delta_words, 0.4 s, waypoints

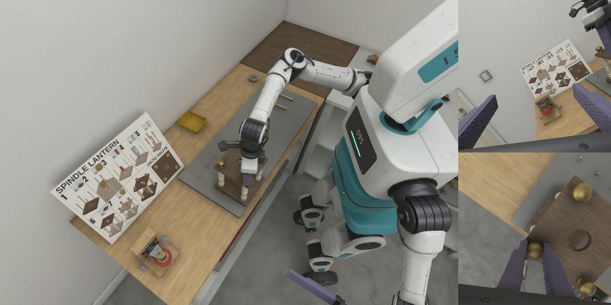R 74 814 466, 0 100 0, 10 0 100, 26. L 135 697 82, -83 7 55, 53 40 75, 128. Base. Camera 1012, 1 82 58, 100 -2 0

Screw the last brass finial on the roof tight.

R left 1 cw 50 close 8 L left 1 away 1 B500500500
